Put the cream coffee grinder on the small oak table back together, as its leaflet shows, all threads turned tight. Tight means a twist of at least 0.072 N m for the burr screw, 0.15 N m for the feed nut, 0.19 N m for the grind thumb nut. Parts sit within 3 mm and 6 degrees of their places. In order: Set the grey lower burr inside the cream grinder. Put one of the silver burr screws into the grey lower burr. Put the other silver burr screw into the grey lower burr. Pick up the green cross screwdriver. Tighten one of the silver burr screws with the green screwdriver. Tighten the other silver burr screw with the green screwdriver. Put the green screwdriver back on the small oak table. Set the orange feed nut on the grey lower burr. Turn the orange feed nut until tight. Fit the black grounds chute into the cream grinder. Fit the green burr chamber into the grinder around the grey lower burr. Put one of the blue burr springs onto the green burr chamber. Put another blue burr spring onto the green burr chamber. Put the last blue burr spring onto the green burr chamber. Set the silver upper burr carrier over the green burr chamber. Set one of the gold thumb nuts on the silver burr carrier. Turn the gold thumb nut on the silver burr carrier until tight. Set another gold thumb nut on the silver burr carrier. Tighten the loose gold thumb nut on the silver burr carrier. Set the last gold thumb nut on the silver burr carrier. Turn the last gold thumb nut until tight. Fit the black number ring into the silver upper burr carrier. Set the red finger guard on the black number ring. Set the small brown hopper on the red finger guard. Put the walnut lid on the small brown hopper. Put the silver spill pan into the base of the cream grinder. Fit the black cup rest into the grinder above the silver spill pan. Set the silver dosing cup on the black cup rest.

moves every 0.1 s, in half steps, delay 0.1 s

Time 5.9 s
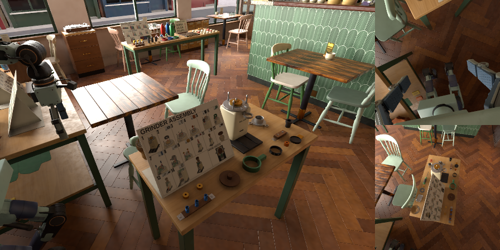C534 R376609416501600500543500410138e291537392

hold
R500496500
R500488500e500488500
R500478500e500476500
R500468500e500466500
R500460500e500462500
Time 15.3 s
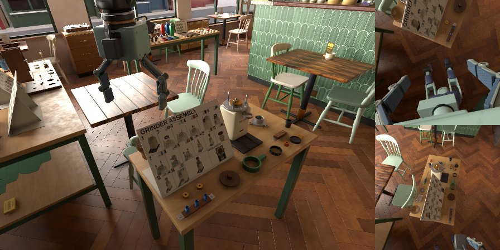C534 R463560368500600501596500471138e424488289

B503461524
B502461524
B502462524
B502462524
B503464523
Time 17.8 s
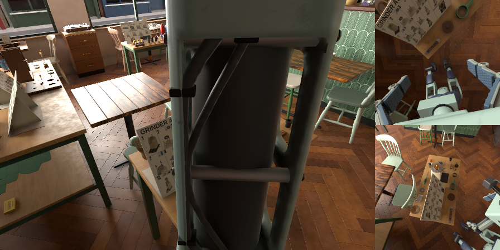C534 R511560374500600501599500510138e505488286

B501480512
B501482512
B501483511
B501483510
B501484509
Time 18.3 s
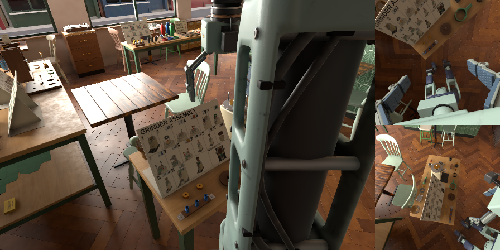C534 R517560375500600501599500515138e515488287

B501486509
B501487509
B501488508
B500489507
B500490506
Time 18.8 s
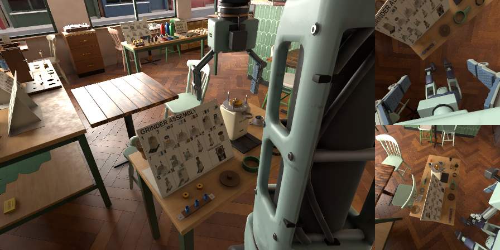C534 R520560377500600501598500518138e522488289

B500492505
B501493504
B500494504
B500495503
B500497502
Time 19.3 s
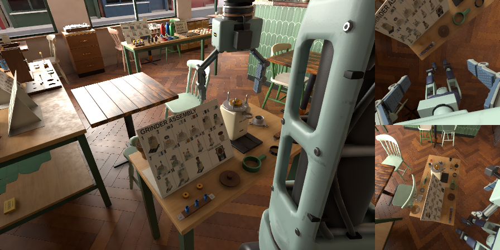C534 R523560378500600501598500520138e526488290

B500498501
hold
B501498502
B504495505
B507490508
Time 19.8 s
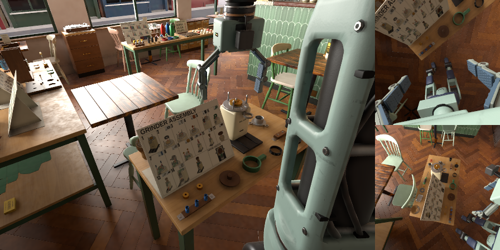C534 R523560378500600501598500521138e527488290

B511485512
B514481516
B517478519
B519474522
B522471525
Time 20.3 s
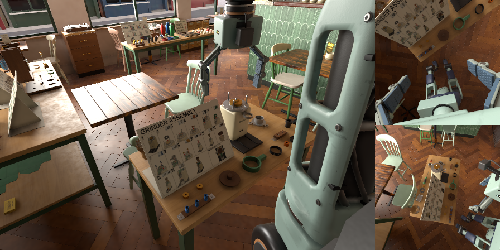C534 R525560386500600501597500526138e533488298

B524468527
B525467529
B526466530
B526465531
B527464531
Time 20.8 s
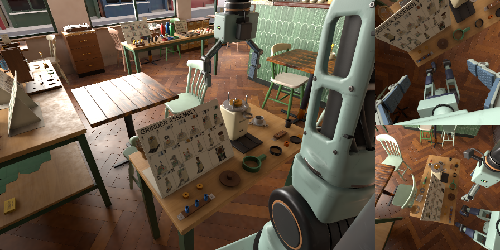C534 R527560402500600501593500536138e544488315

B527464531
B527465530
B525467529
B524468527
B521471525
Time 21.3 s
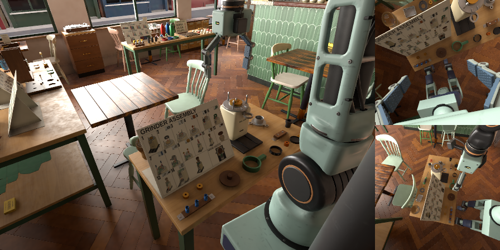C534 R527560420500600501589500546138e554488336

B519474522
B517478519
B514481517
B511485513
B508489509
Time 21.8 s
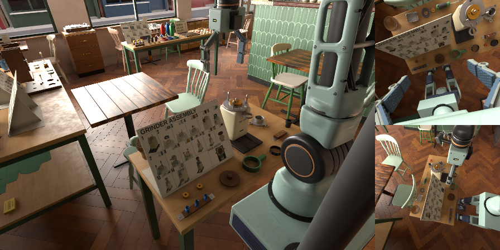C534 R525560432500600500584500554138e560488350

B504494505
hold
hold
hold
hold
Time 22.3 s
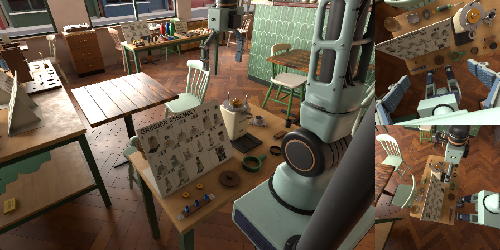C534 R525560434499600500583500555138e561488354

hold
B502496502
B507489505
B513480508
B516475510
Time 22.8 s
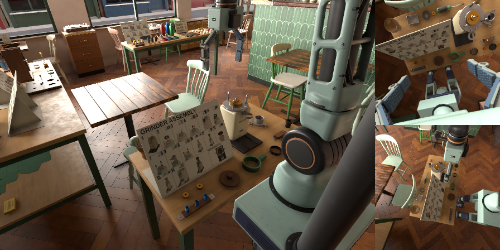C534 R526560437500600501583500556138e562488356

B516476510
B513480509
B508488505
hold
hold
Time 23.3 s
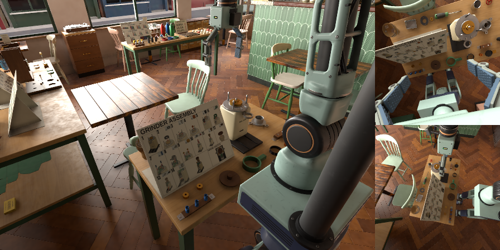C534 R528560448499600500581500558138e566488368

hold
hold
hold
hold
R485508515500498500460
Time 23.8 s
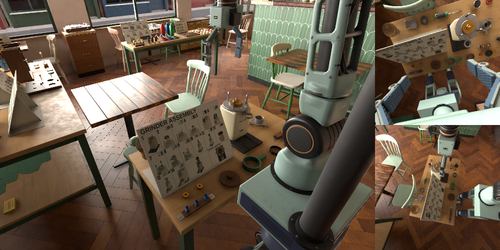C534 R528560447499600500581500558138e566488368

R468518530500494500460
R448528549500490500460
R435534562500488500460
R429538568500488500467
R428540570502488501500
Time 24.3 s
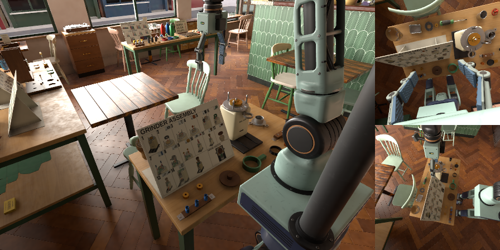C534 R515567459500600500577500564098e559491380

R429540568502488501500
R429540568502488501500
R430546567502488501500
R435554562502486501500
R443568555502486501500
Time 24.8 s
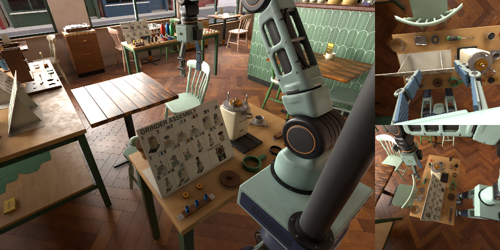C534 R496578477500600499569500573086e544504401

R452582547504486502500
R466592534504484502500
R479598523502486501500
R490602510502488501500
R498608504502486501500
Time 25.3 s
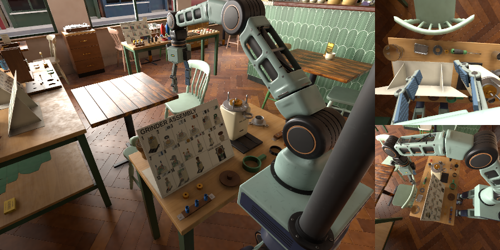C534 R485603487500600499558500581086e534519415

R500604500502486501500
R500604500502488501500
R500606500502488501500
R503606499500488500500
R502606501500488500500
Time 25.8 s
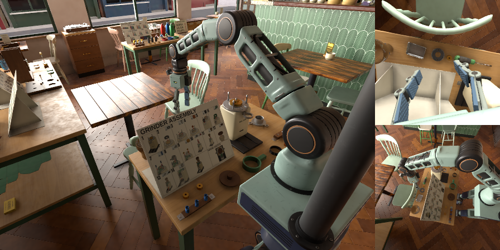C534 R485633487500600500547500588086e532527420

R500606500501488503500
R499604497501488503500
R500596500502488501500
R499576502
R500552500500498500500
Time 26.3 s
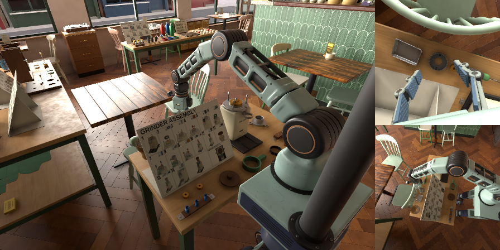C534 R485661487500600500537500593086e529541427

R500526500
hold
hold
hold
R502514501
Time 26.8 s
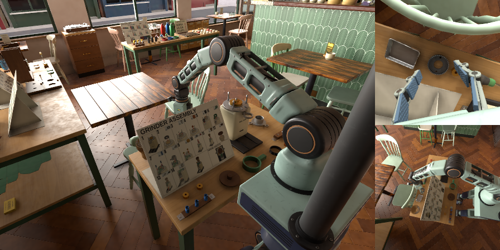C534 R485666487500600500537500593086e527546428

R504528502
R504534502
R502532501
R503526499
R501518498
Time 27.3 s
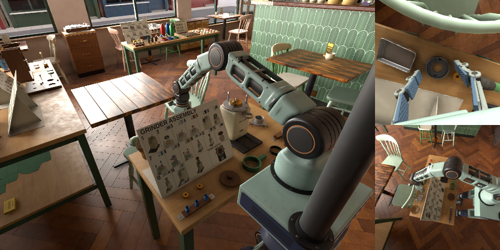C534 R486673487500600500537500593086e527550430

R500510500
hold
hold
R500500500502502501470
hold
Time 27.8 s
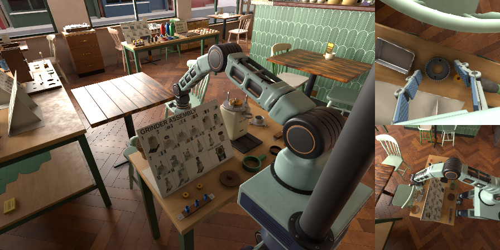C534 R486675487500600500537500593086e527552430

R500500500500500500500
hold
hold
hold
hold
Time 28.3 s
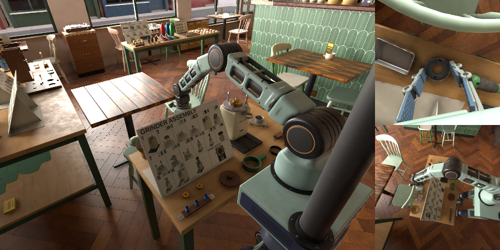C534 R486675487500600500538500593063e527552430

R500500500500500500490
hold
hold
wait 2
R500480500
R504456502500504500500
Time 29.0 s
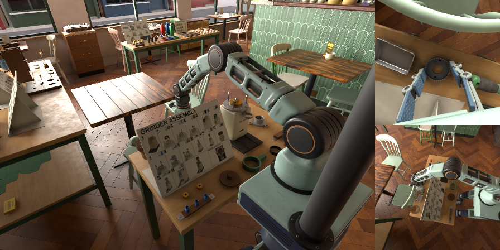C534 R486675487500600500538500593063e527552430

R517432516500516500500
R530420530500528500500
R537414536498534499500
R541410538498538499500
R541408538500538500500
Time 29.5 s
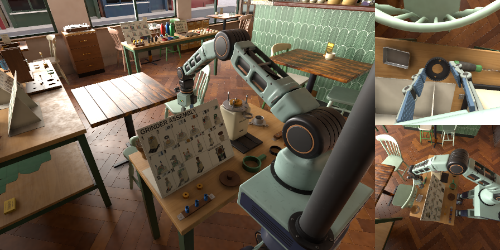C534 R493654494500600500557500582063e531541428

R543408539500538500500
R541408538500538500500
R540408540501538498500
R540408540501538498500
R541408538500540500500
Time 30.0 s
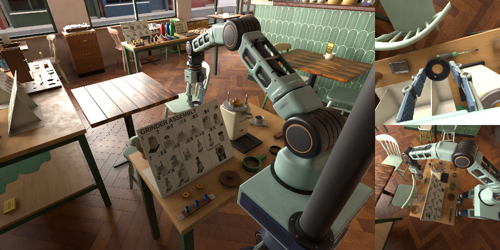C534 R504629504500600501583500556063e537533427

R545412535500540500500
R554416531500542500500
R565428515500548500500
R581440498498554499500
R588466475500552500500
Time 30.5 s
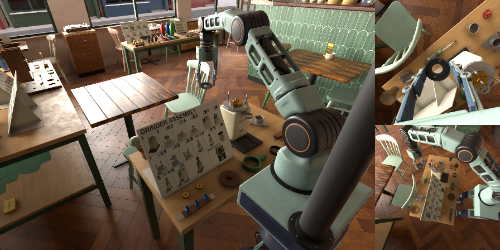C534 R519606512500600501599500515063e544530428

R593494457501548498500
R590512446498544499500
R586520442498540499500
R585528444498536499500
R577530446498532499500
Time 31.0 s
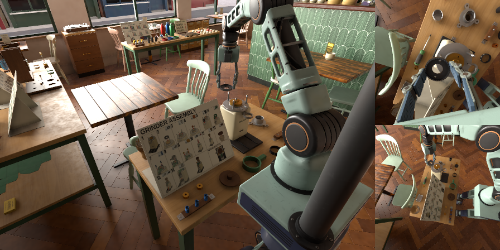C534 R544607499500600500596500472063e553513417

R549534465498522499500
R522536485499512497500
R506524497
R501508498500500500500
hold
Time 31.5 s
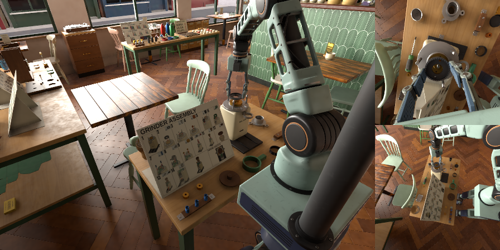C534 R553615493501600500591499459063e555509413

hold
hold
R502500501
R506504501500502500500
R506506501
R502508501
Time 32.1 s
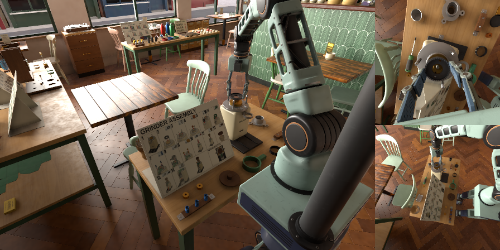C534 R554616493500600500591500458063e556509413

R500510500
R498510499
R500508500
R500508500
R500510500
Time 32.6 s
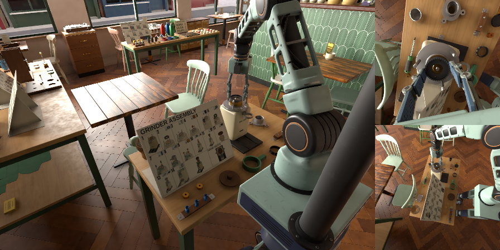C534 R554618493500600500591500458063e556510414

R500510500
R500510500
R500508500
R500506500
R500504500
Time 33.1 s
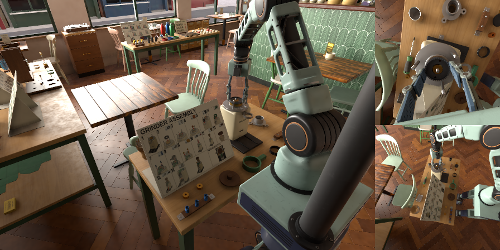C534 R554621493500600500591500458063e556510415

R500504500
R500504500
hold
R500500500500500500500
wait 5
R500500500500500500510
hold
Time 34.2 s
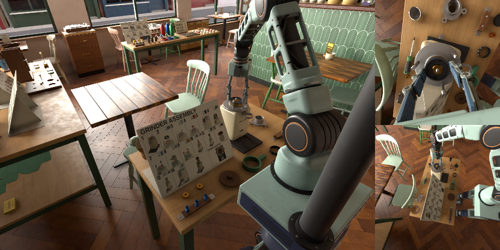C534 R554621493500600500591500458063e556510415

hold
hold
hold
hold
R500480500499500497500
R504458502499500497460
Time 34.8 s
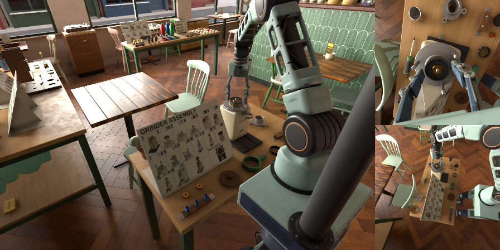C534 R554622493500600500591500458073e556510415

R520452518500500500460
R545460535500500500460
R568476550500500500460
R583496549500500500467
R590526526
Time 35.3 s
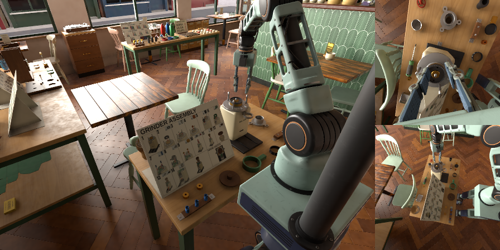C534 R563611500501600500591499458035e559511417

R587552499500500500500
R581566485
R579572479
R580574475
R577570476
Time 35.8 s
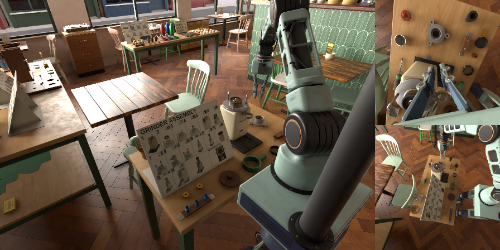C534 R587625501501600500591499458016e569517424

R575570475500500500500
R577572476
R580574475
R579572476
R577572476
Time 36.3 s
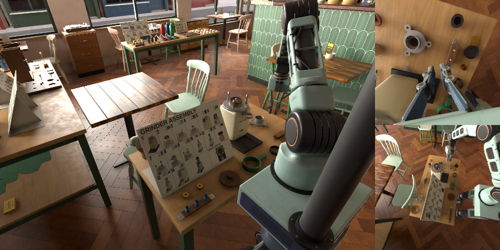C534 R608645494500600500591500458016e581524429

R570570479
R546558486
R524546493
R508524498
hold
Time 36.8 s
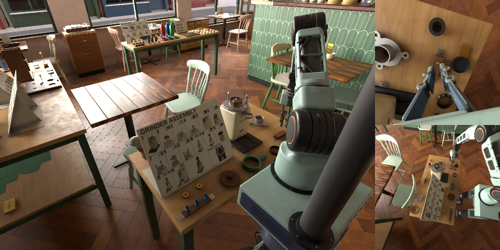C534 R624662490500600500591500458016e591534433

hold
R500500500
hold
R500508500
R502520501
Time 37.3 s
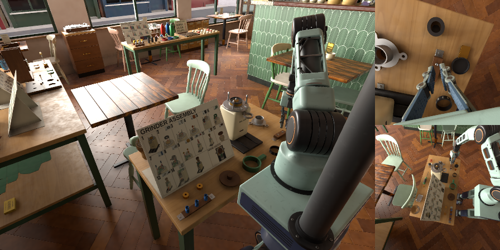C534 R624663490501600500591499458016e592534433

R501530503501500503500
R501532503
R499528502
R499520502
R500512500
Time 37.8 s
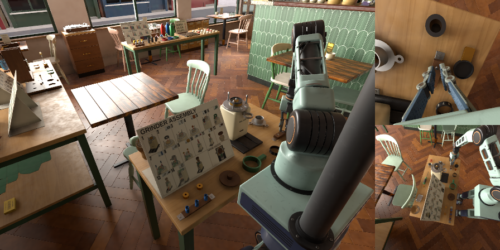C534 R624670490500600500591500458016e593539435

hold
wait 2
R501506498500500500492
R501506498500500500492
R500506500498500499492
hold
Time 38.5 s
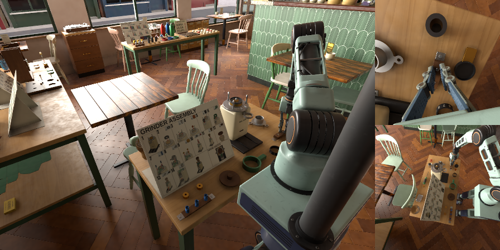C534 R624671490500600501591500458016e594540436

hold
R504504497500500500490
hold
hold
hold
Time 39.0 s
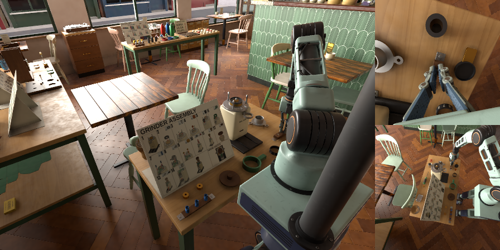C534 R624672490500600500591500458008e594540436

hold
R500482500
R496460503
R479440509
R460434515
R443428521
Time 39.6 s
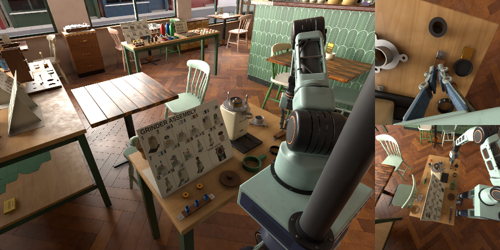C534 R622664491500600501591500458008e591535434

R432426525
R428424527
R428426527
R428426527
R431426526
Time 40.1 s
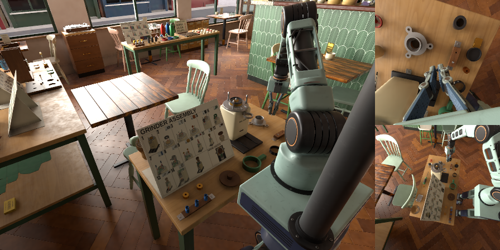C534 R604643498500600501591500458008e579524429

R431426526500500500500
R428426527
R428426527
R428426525
R421436507
